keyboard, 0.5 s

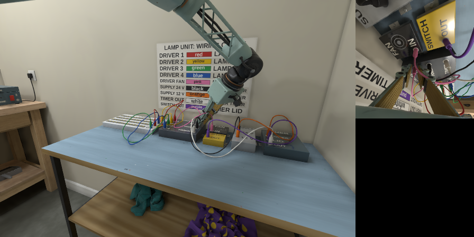R 129 246 787, -36 80 48, -80 0 -60, 23. Camera 1155, 0 29 96, 100 0 0

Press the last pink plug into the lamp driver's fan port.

> d13 r43 s22 e1
